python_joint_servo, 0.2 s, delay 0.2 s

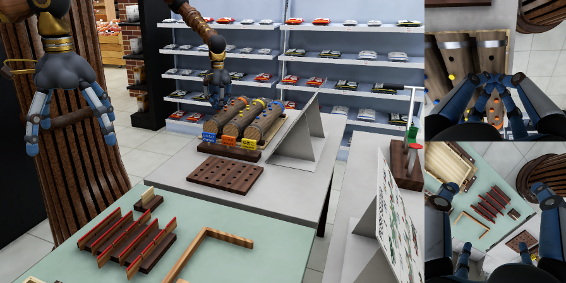R joints 91 60 -102 125 59 -97 -55, 474 -422 339, 0 0 -100, 0 100 0, 195, tips 0 -110 179, 109 0 179, 0 109 179, -109 0 179. L joints 97 62 -130 114 46 -70 82, 394 429 137, 0 0 -100, -68 -73 0, 6, tips 0 13 179, 12 0 179, 0 -13 179, -12 0 179. Torso joints 642. Base. Camera 1100 -882 621, -45 79 -41, 87 48 -2
right.servo_j([1.593, 1.055, -1.785, 2.176, 1.028, -1.700, -0.966])
right.gripper.move(0.195)
right.move_thumb(0.000, -0.110, 0.179)
right.move_index(0.109, 0.000, 0.179)
right.move_middle(0.000, 0.109, 0.179)
right.move_ring(-0.109, 0.000, 0.179)
left.servo_j([1.694, 1.082, -2.276, 1.986, 0.795, -1.225, 1.432])
left.gripper.move(0.006)
left.move_thumb(0.000, 0.013, 0.179)
left.move_index(0.012, 0.000, 0.179)
left.move_middle(0.000, -0.013, 0.179)
left.move_ring(-0.012, 0.000, 0.179)
torso.move(0.642)
base.move(0.000, 0.000, 0.000)

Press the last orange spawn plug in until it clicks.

left.servo_j([1.693, 1.075, -2.282, 1.971, 0.789, -1.216, 1.428])
left.gripper.move(0.000)
left.move_thumb(0.000, 0.005, 0.179)
left.move_index(0.006, 0.000, 0.179)
left.move_middle(0.000, -0.006, 0.179)
left.move_ring(-0.006, 0.000, 0.179)
